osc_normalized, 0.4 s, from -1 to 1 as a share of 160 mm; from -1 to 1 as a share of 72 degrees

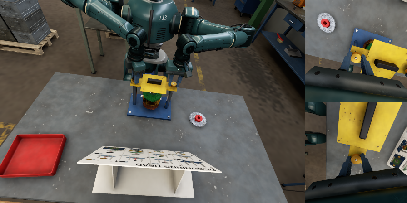R 419 -37 216, -1 0 -100, 89 45 -1, 28. L 420 152 216, 1 0 -100, 6 -100 0, 29. Base. Camera 949 25 713, -63 5 -78, -7 99 12

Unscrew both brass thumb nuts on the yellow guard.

[0.001, -0.006, 0.001, 0.011, -0.001, 0.538, 0.69, 0.000, -0.004, 0.001, 0.001, 0.001, 0.538, 0.70, 0.000, 0.000, 0.000]
